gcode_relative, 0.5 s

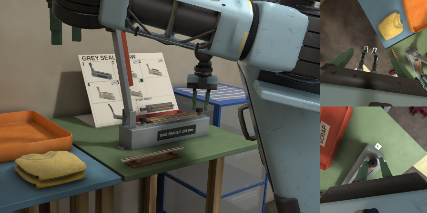R 208 -593 103, 2 0 -100, -100 -7 -2, 33. L 496 20 380, 0 0 -100, 0 -100 0, 110. Base. Camera 177 868 441, 12 -97 -23, -99 -13 4

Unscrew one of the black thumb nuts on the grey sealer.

T1 G91 G1 X-0.1 Y0.6 Z-1.0 A0.9 B0.7 C-63.6 S32.8
